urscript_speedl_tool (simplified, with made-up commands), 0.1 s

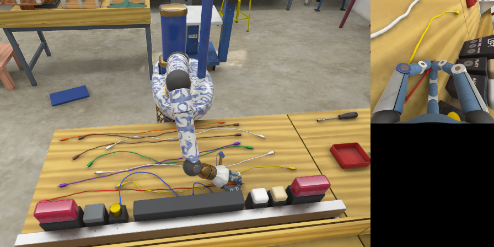R 251 946 574, 81 57 9, 39 -42 -82, 5, tips 0 -11 145, 6 3 143, -11 10 145. Base. Camera 962, 2 72 70, 100 -2 0

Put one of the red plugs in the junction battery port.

speedl(in_tool([0.046, 0.026, -0.038, 0.00, 0.00, 0.00]), a=5)
rq_move(255)
set_thumb([0.000, 0.000, 0.000])
set_index([0.000, 0.000, 0.000])
set_middle([0.000, 0.000, 0.000])
set_base([0.000, 0.000, 0.00])
